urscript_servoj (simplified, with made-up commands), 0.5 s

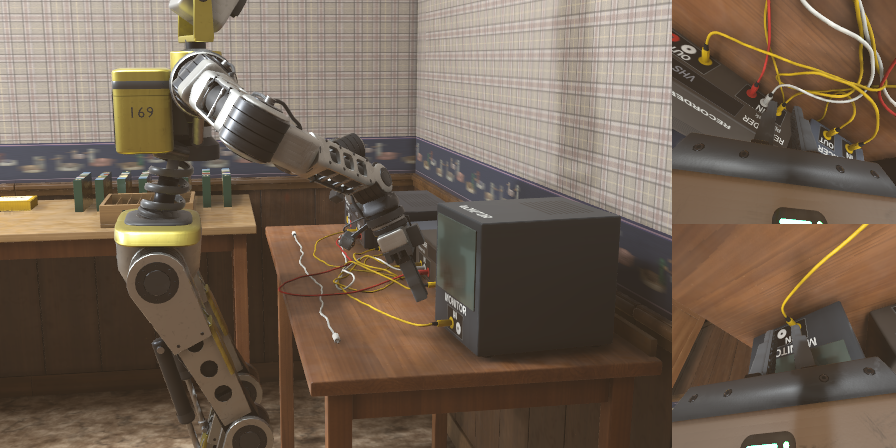R joints 46 78 -75 116 -139 62 -110, 403 -390 87, 38 -20 -90, 31 95 -8, 21. L joints 48 20 -72 104 -147 86 -87, 440 6 100, 38 -13 -92, -29 92 -25, 20. Torso joints 426. Base. Camera 9 -1716 489, 18 96 -20, 98 -18 -1
right: servoj([0.7965, 1.3595, -1.3122, 2.0287, -2.4207, 1.0794, -1.9172])
right: rq_move(207)
left: servoj([0.8429, 0.3410, -1.2521, 1.8108, -2.5685, 1.5035, -1.5163])
left: rq_move(210)
set_torso([0.426])
set_base([0.000, 0.000, 0.0000])

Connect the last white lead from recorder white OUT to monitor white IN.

right: servoj([0.7729, 1.3861, -1.2948, 2.1654, -2.4551, 1.2636, -1.5563])
left: servoj([0.7363, 0.6436, -1.1712, 2.0831, -2.5742, 1.6162, -1.3187])
set_base([0.000, 0.000, 0.0001])
